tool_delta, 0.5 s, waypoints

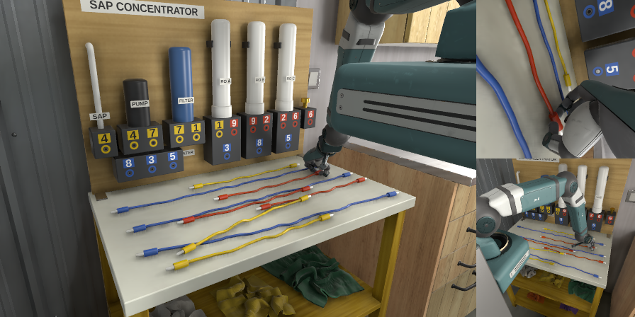R 290 404 1037, 41 86 32, -61 0 79, 1, tips 18 35 105, 18 59 107, 6 44 68. Camera 404, 0 32 95, 100 -1 0

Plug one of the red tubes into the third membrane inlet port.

R493500488501498496499t500505497i501493496m500500496
